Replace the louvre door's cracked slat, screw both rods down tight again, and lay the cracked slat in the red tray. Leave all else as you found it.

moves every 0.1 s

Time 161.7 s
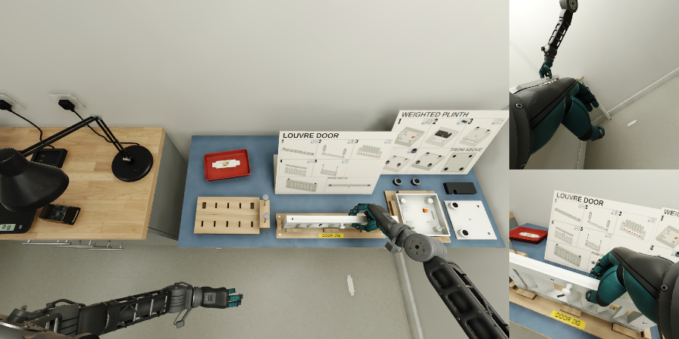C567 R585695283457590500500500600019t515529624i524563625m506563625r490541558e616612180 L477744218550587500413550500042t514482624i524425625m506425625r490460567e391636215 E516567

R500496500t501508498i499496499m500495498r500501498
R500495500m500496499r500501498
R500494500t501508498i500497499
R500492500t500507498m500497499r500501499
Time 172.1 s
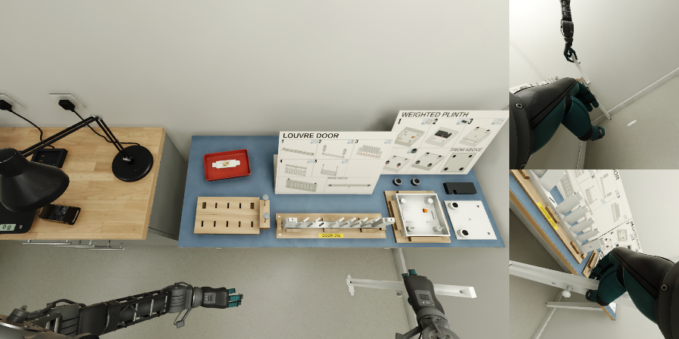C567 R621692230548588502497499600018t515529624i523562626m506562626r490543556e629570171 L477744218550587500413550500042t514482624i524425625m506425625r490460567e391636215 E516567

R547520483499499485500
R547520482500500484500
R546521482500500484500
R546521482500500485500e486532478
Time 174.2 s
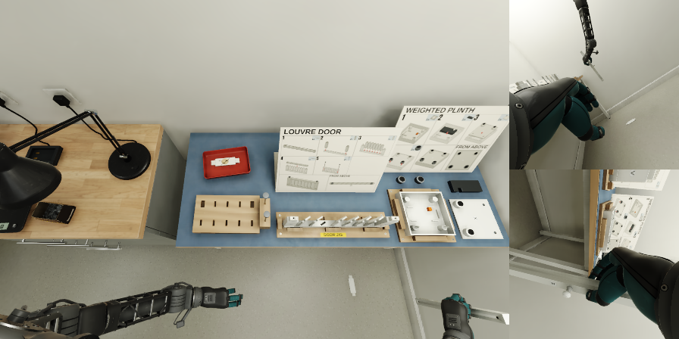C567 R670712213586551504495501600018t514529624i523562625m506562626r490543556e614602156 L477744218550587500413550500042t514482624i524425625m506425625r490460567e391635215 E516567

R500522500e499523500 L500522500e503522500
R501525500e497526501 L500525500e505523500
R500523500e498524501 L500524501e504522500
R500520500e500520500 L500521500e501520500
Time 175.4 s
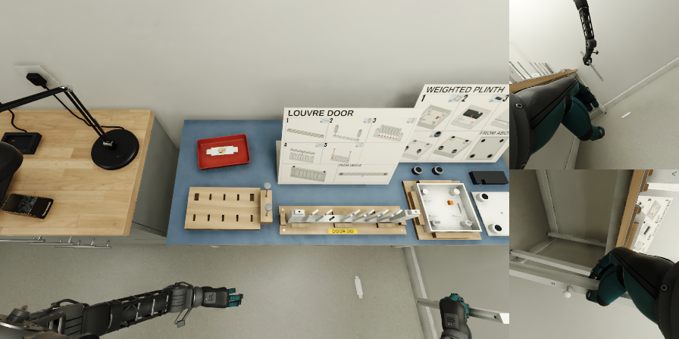C567 R670714213586551504495501600018t514529624i523562625m506562626r490543556e614603157 L477746218550587500413550500042t514482624i524425625m506425625r490460567e393636215 E516567

R500518500e501519500 L500519500e500520500
R501518500e501519500 L500520500e499520500
R500521500e500521500 L500521500e500521500
R500521500t503529489i499485495m500484493r500501500e500522500 L500521500e500521500
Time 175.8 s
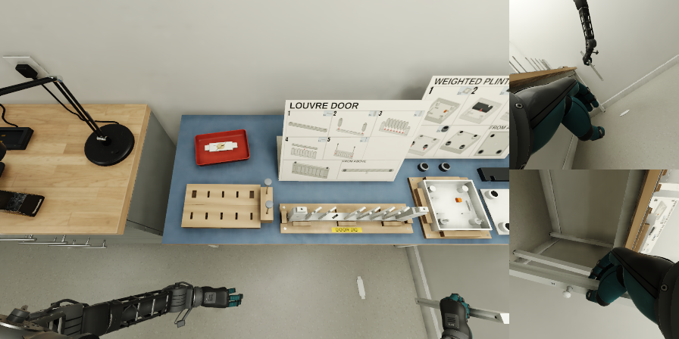C567 R670714213586551504495501600018t514529624i523562625m506562626r490543556e614604157 L477746218550587500413550500042t514482624i524425625m506425625r490460567e393637215 E516567

R500520500e500521500 L500520500e500521500
R500519500e500520500 L500520500e500520500
R500520500e500520500 L500520500e500520500
R500520500e500520500 L500520500e500520500
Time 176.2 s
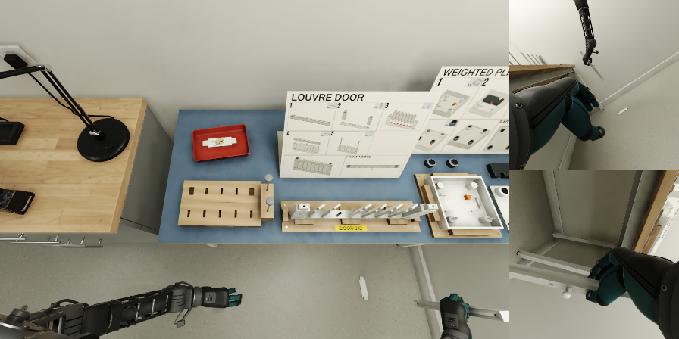C567 R670714213586551504495501600018t514529624i525562625m507562626r490544556e614603157 L477746218550587500413550500042t514482624i524425625m506425625r490460567e393636215 E516567

R500519500e500520500 L500519500e500520500
R500519500t503528490i497487495m498485493e500519500 L500519500e500520500
R500520500e500520500 L501520500e500520500
R500519500e501520500 L501520500e499521500
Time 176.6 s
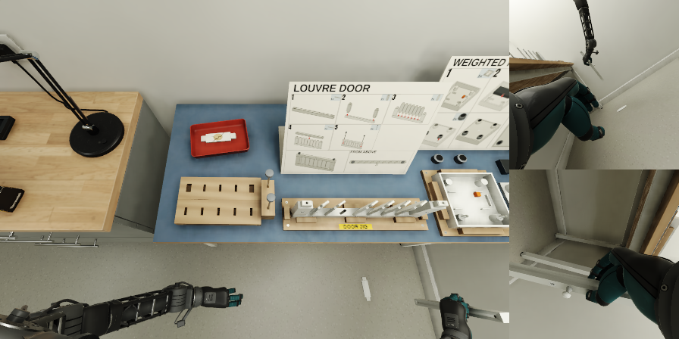C567 R670714213586551504495501600018t514529625i524562625m505562626r490544556e614603157 L477746218550587500413550500042t514482624i524425625m506425625r490460567e393636215 E516567

R500520500e501521500 L500521500e500521500
R501522500e500522501 L500522500e501521500
R500521500e500521501 L500521500e500521500
R500520500t504529489m500485493e500521500 L500520500e500521500
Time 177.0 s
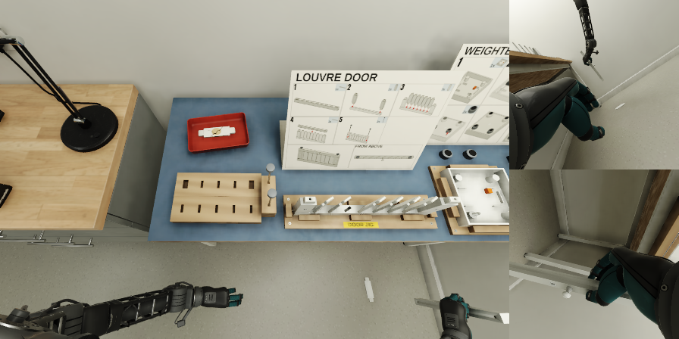C567 R670714213586551504495501600018t514529625i524562625m505562626r490544556e614603157 L477746218550587500413550500042t514482624i524425625m506425625r490460567e393636215 E516567

R500519500e500519500 L500519500e499520500
R500520500e500520500 L500520500e500520500
R500519500t503531488i498486495m499484493e500520500 L500520500e500520500
R500519500e500520500 L500520500e500520500
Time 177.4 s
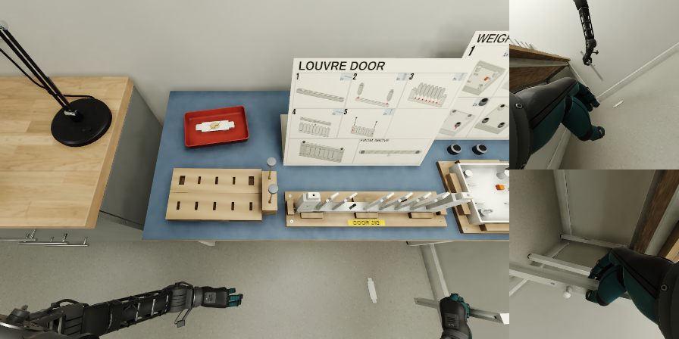C567 R670714213586551504495501600018t515529625i524562625m505562626r490544556e614603157 L477746218550587500413550500042t514482624i524425625m506425625r490460567e393636215 E516567

R500520500e500520500 L500520500e500520500
R500521500e500521500 L500521500e500521500
R500520500e501520500 L501520500e499521500
R500521500t503530489e500521500 L501521500e500521500
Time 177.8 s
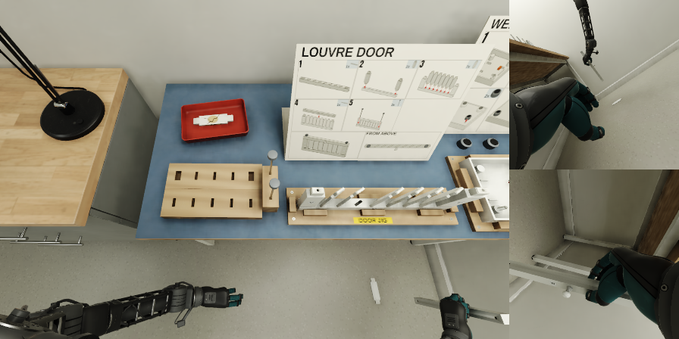C567 R670714213586551504495501600018t515529625i524562625m505562626r490544556e614603157 L478745218550587500413550500042t514482624i524425625m506425625r490460567e393636215 E516567

R501520500e500520500 L500520500e500521500
R500520500e500520500 L500520500e500520500
R500518500e501519500 L500519500e499520500
R500516500e502517500 L500517500e497519500
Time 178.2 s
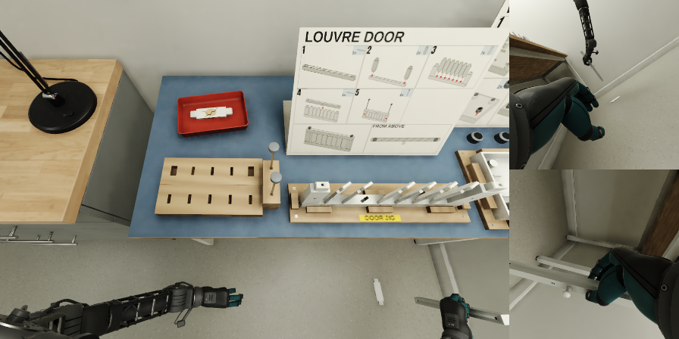C567 R670713213586551504495501600018t515529625i524562625m505562626r490544556e614603157 L478745218550587500413550500042t514482624i524425625m506425625r490460567e393636215 E516567

R500513500e504513499 L500513500e494516500
R500510500e502510500 L500510500e496512500
R500507500e500507500 L500507500e499508500
hold
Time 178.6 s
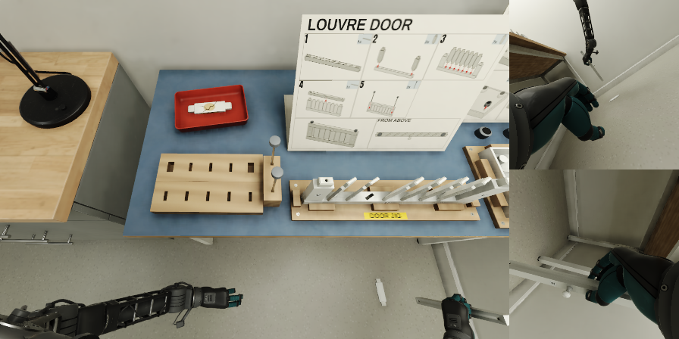C567 R670712213586551504495501600018t515529625i524562625m505562626r490544556e615602156 L477744218550587500413550500042t514482624i524425625m506425625r490460567e391636215 E516567

hold
hold
Rt503529489m501485493
hold
hold
